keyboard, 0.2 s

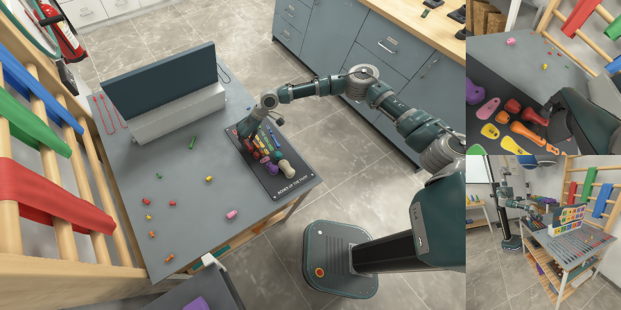R 46 854 536, 1 100 -5, -85 -2 -52, 9, tips 15 30 124, 15 65 126, 6 43 73, -10 40 65, -22 39 59. Base. Camera 1692, -2 88 48, 100 2 0

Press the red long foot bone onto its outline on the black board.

> r7 s1 i1 x5 thumb 0 4 0 index 0 -5 0 little 1 -1 0
